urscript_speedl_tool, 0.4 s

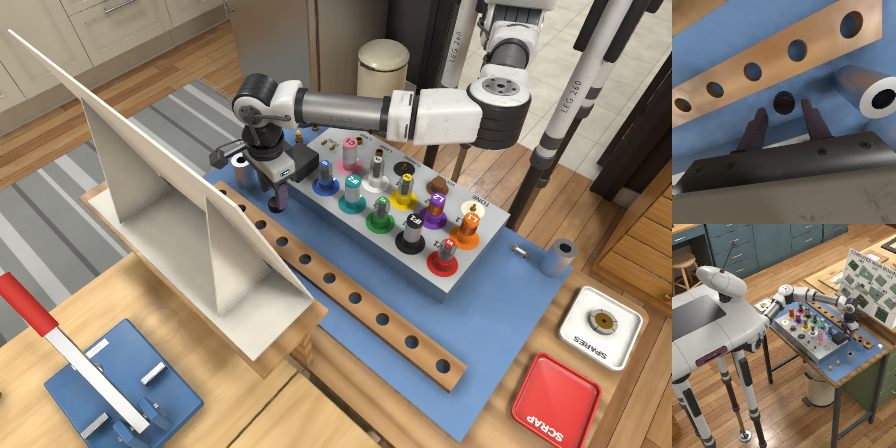R -125 659 561, 0 100 -1, -62 0 78, 47. Base. Camera 1572, 0 80 59, 100 0 0

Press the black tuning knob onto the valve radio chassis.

speedl(in_tool([0.000, 0.000, 0.053, -0.02, -0.02, 0.00]), a=5)
rq_move(145)
set_base([0.000, 0.000, 0.000])
